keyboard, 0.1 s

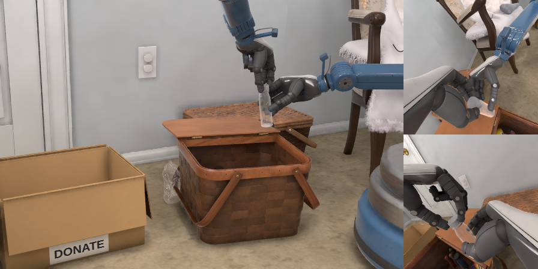R 248 456 1810, -73 53 -44, -53 -2 85, 32, tips 22 40 176, 30 95 178, 6 93 178, -17 89 173, -39 92 155. L 225 381 1802, 14 99 6, -42 11 -90, 27, tips 22 -40 176, 34 -89 177, 8 -88 177, -15 -61 79, -31 -60 72. Camera 807, 1 30 95, 100 -3 0

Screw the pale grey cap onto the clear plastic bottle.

R> x15 L> e4 x15
